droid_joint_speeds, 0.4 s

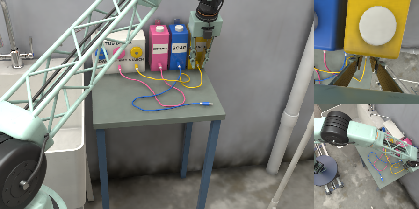R joints -23 69 52 6 52 -41, 1018 455 59, 7 13 -99, 87 -49 0, 30. Torso joints 204. Base. Camera -36 -528 926, 51 60 -62, 78 -62 4

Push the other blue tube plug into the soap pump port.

[0.00, -0.03, -0.01, -0.02, 0.06, 0.04, 0.83, 0.000, 0.000, 0.000, 0.000]
